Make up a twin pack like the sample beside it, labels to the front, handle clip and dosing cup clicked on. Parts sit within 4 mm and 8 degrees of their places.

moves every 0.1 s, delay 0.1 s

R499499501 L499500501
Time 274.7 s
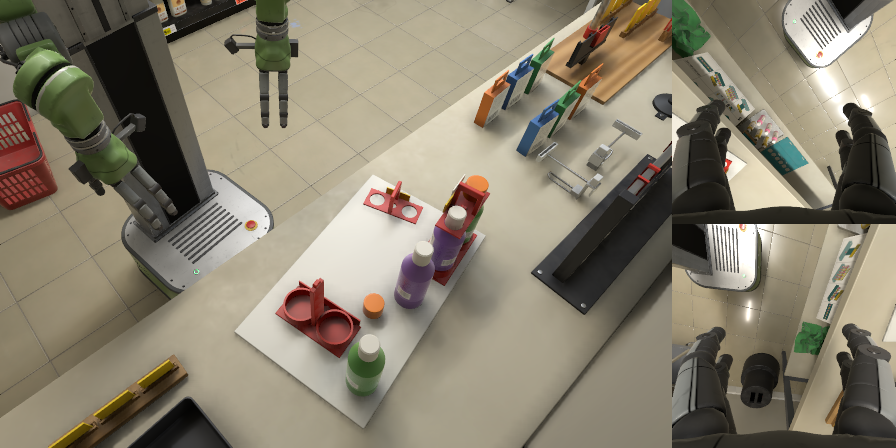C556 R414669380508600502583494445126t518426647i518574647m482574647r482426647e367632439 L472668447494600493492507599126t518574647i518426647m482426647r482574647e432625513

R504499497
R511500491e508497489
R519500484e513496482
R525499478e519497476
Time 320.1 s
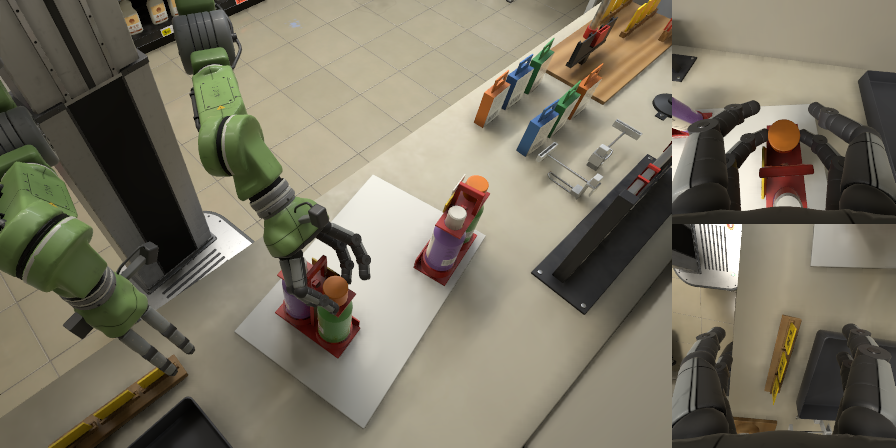C556 R432668317508600502583494445126t518426647i518574647m482574647r482426647e382630375 L505654328558564450435499424053t518534646i518465646m482477646r482524646e446625433

hold
Lt500495500i500505500m500498501r500501501
L500499501
L500498501t500499500i500501500m500500501r500499500
L500497501t500498500i500502500m500496500r500504500
L500493501t500499500m500495500r500505500
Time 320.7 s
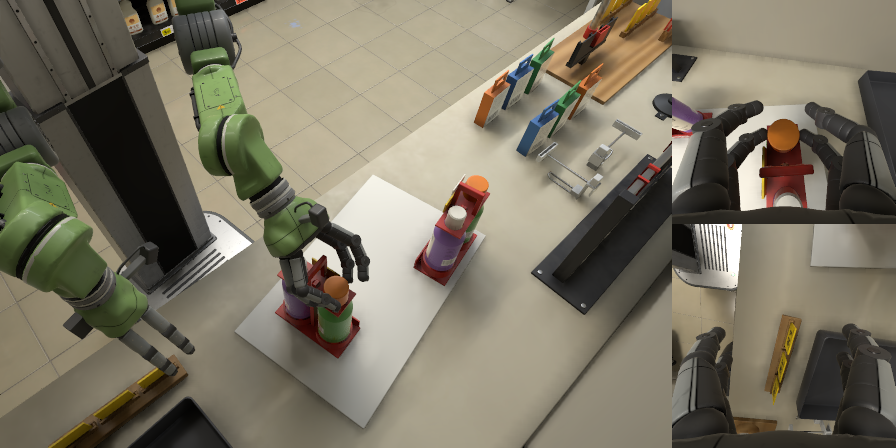C556 R431668317508600502583494445126t518426647i518574647m482574647r482426647e382630375 L505654329558565450435499424047t518531647i518469647m482474647r482526647e446625433

L499488501
L499486502m500498500r500502500
L500487502
L500492502m500501500
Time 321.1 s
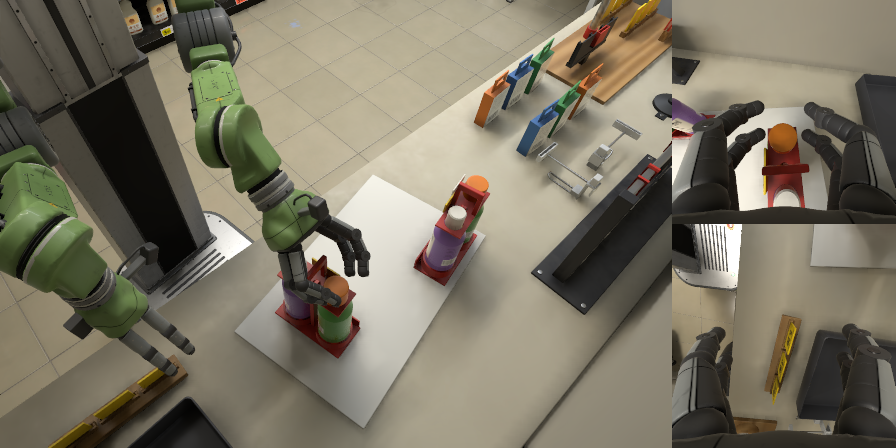C556 R432669317508600502583494445126t518426647i518574647m482574647r482426647e382630375 L505649329558564450435499424044t518530647i518470647m482470647r482530647e446624433

L500497501
Lr500499500
hold
hold
hold
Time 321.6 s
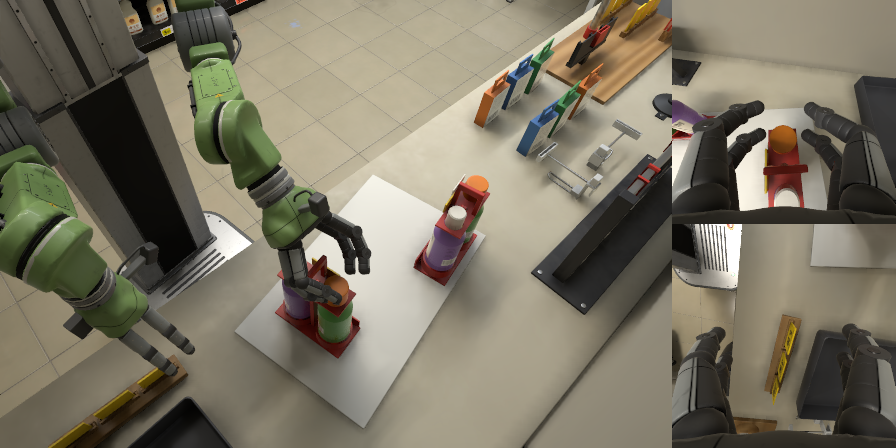C556 R431668317508600502583494445126t518426647i518574647m482574647r482426647e382630375 L505648329558564450435499424044t518530647i518470647m482470647r482529647e446623432

hold
L500499502
hold
L500499502
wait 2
L499500502t500495500i500505500m500506500r500494500
L498501503t500489500i500511500m500511500r500488500
Lt500488500i500512500m500512500r500487500
L499500502t500489500i500512500m500511500r500493500
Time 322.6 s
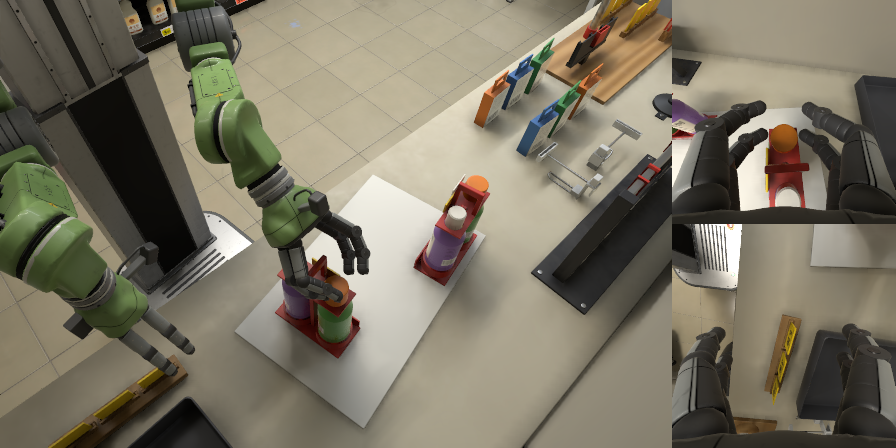C556 R432669317508600502583494445126t518426647i518574647m482574647r482426647e382630375 L505648329558564450435499424035t518525647i518474647m482475647r482525647e446623433

L500501502t500495500i500505500m500506500r500494500
Lt500499500m500501500r500498500
L500501501t500493497i500510496m500510496r500488496
L499501501t500499500i500502500m500502500r500498500
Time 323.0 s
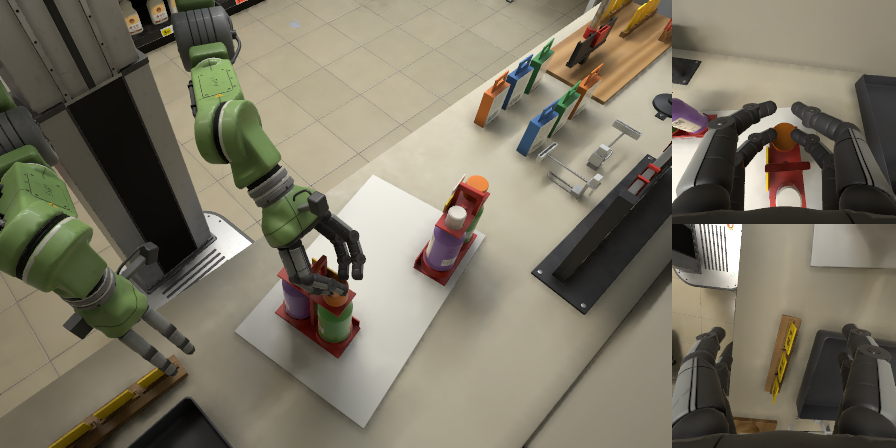C556 R432669317508600502583494445126t518426647i518574647m482574647r482426647e382630375 L505649329558564450435499424016t518515647i518484647m482484647r482516647e446623433

L499505501t500495498i500507497m500508497r500492497
L499509501t500502502i500497502m500497502r500504502
L499513502501500500500t500502501m500496501
L500518502m500495502r500505502
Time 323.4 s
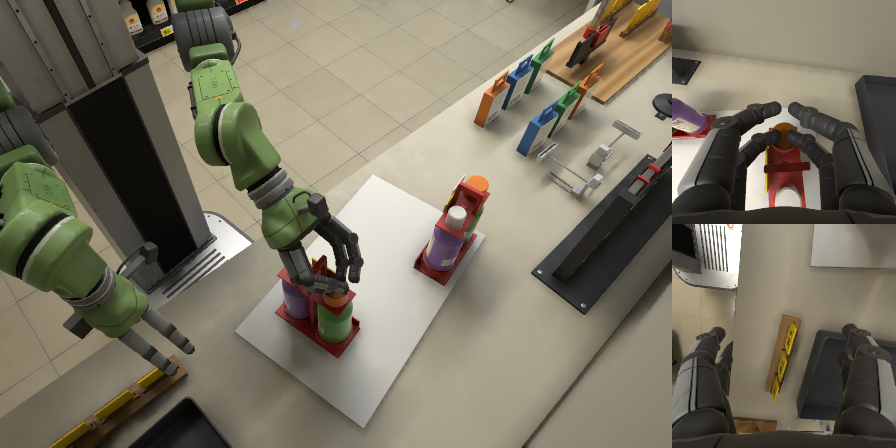C556 R431668318508600502583494445126t518426647i518574647m482574647r482426647e382630375 L505650329558564449435499424006t518511645i518489645m482489645r482510645e446624433

L500521501r500506502
L500523501m500495503r500507503
L500524502m500494504r500508503
L500522502r500509504
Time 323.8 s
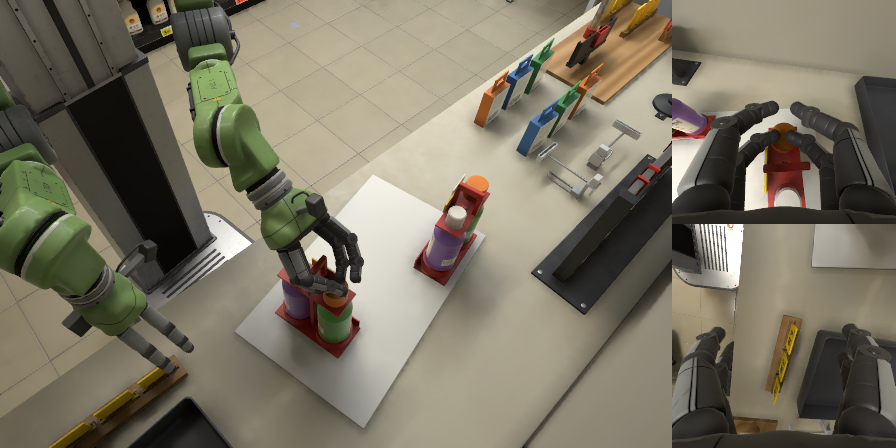C556 R431668318508600502583494445126t518426647i518574647m482574647r482426647e383630375 L505650329559563449435499424012t518514647i518486647m482489644r482510645e446624433

L500516502m500493504r500510504
L500508501m500492505r500511504
L501499501m500491505r500511504
L500492501m500490504r500512504
